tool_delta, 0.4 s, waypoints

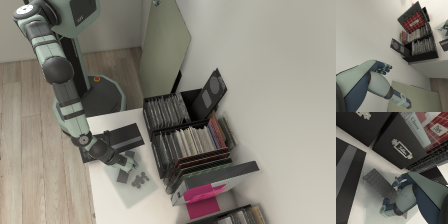R -48 1013 308, -1 100 1, 98 1 -22, 23, tips 13 14 91, 14 63 91, 5 37 54, -8 35 48. L -10 606 843, 0 100 0, -87 0 49, 81, tips 13 10 103, 18 -89 104, 3 -89 105, -11 -90 102. Camera 1031, 11 86 49, 99 -12 0

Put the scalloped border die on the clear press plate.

R480509516500500500485t500504499i500496499m500500500r500500500 L500500500
